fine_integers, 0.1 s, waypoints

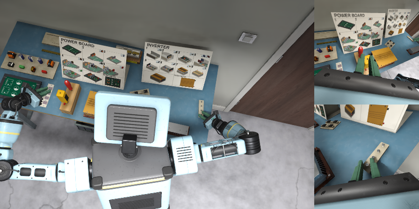R 348 -486 29, 69 43 -58, 54 -84 1, 21. L 509 403 319, 52 -63 -57, -77 -63 0, 13. Base. Camera -147 -10 1738, 33 -11 -94, -15 -99 6
34818,-48627,2876,-24830,-7300,-12935,2054,50916,40282,31866,22423,-10598,11720,1298,0,0,0

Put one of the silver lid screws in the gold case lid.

34807,-48644,2906,-24841,-7301,-12933,0,50855,40206,31871,22474,-10583,11718,1298,-2,-26,4
